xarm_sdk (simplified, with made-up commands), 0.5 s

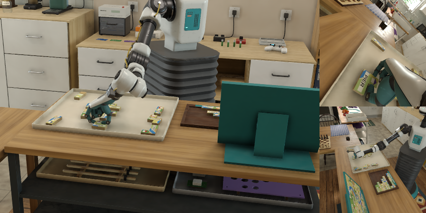R 434 -609 7, 0 0 -100, -64 -76 0, 13, tips 18 27 107, 18 65 108, 7 45 62, -10 42 56, -22 42 51. Base. Camera 2012 -1125 708, -84 42 -35, 43 90 3
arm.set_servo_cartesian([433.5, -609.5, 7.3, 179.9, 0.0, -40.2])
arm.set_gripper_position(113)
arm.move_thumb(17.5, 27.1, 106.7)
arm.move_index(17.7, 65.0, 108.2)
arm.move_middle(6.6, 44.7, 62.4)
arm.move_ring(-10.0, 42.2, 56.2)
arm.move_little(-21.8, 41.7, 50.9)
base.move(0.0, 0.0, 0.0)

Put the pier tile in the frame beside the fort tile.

arm.set_servo_cartesian([438.8, -605.2, 39.9, 179.9, 0.1, -36.2])
arm.set_gripper_position(0)
arm.move_thumb(17.8, 36.3, 103.1)
arm.move_index(19.6, 53.8, 103.2)
arm.move_middle(6.6, 45.0, 62.3)
arm.move_ring(-10.0, 42.7, 56.0)
arm.move_little(-21.1, 41.0, 51.2)
base.move(0.0, 0.1, 0.0)
